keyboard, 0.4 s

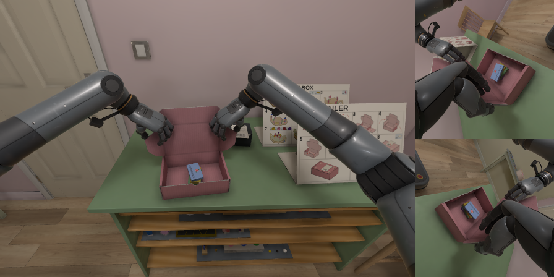R 67 336 509, -5 94 34, -92 9 -37, 28, tips 15 15 124, 24 58 125, 6 59 125, -15 74 121. L -173 336 475, -5 94 34, -99 -9 11, 26, tips 14 -15 123, 24 -58 124, 6 -59 125, -15 -73 122. Base. Camera 1321, 0 57 82, 100 0 0

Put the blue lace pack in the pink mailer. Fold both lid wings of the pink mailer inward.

R> a9 f1 s14 e12 j4 x10 thumb 0 4 -1 index -1 -4 -1 middle 0 -4 0 L> d13 f2 s11 i2 q12 l5 x9 thumb 0 -2 0 index 0 4 0 middle 0 5 0
